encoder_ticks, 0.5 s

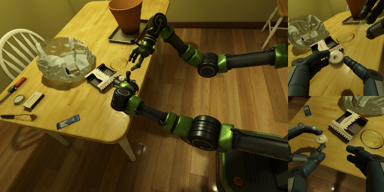R joints 5 63 74 -125 106 -101, 817 -164 901, 65 21 -73, 34 -94 4, 47, tips 0 -32 145, 12 31 147, -12 32 146. L joints -9 69 38 59 -91 14, 865 -88 852, 64 -70 -33, -76 -52 -38, 29, tips 0 24 145, 12 -22 146, -12 -22 146. Torso joints 246. Camera 521 454 1473, 25 -57 -78, -96 -24 -13
2107,2760,2887,624,3254,896,47,0,-32,145,12,31,147,-12,32,146,1940,2837,2478,2719,1017,2206,29,0,24,145,12,-22,146,-12,-22,146,246

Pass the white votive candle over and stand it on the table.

2156,2714,3021,602,3271,998,47,0,-33,145,12,32,147,-12,32,146,1993,2751,2587,2753,1103,2406,14,0,13,142,12,-14,144,-12,-13,144,246
